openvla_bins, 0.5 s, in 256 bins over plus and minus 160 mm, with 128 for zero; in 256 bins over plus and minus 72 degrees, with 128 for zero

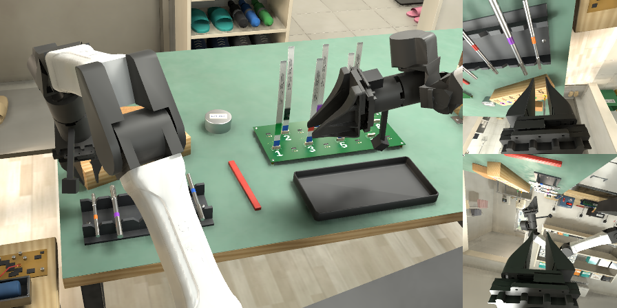R 148 -44 994, -97 23 -4, 20 70 -69, 25. L -252 43 1007, -1 54 84, -98 16 -11, 22. Camera 721, 5 -80 -60

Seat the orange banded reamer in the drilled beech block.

128 128 128 128 128 128 84 144 163 102 90 123 125 73
